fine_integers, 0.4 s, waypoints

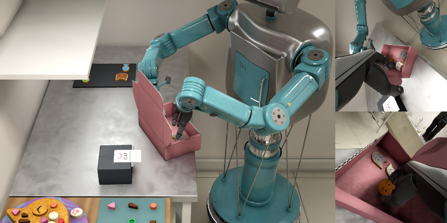R 547 -43 905, 11 -3 -99, 22 98 0, 48, tips 15 13 124, 21 77 125, 4 76 125. L 573 148 1047, 29 -3 -96, 51 85 13, 62, tips 15 -9 124, 21 -85 125, 4 -85 126. Base. Camera 1224 1133 2015, -42 -68 -60, -85 52 0
54686,-4331,90501,3271,30072,-263,4841,1528,1348,12394,2128,7732,12512,447,7647,12534,57255,14753,104702,7896,27400,793,6185,1534,-851,12417,2097,-8534,12542,439,-8537,12567,0,0,0

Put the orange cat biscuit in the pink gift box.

54712,-4445,89883,3310,30046,-253,3384,1531,2236,12316,2113,7249,12465,456,7327,12486,57279,14769,104672,7895,27403,786,6250,1550,-749,12393,2092,-8556,12542,443,-8558,12570,0,5,1
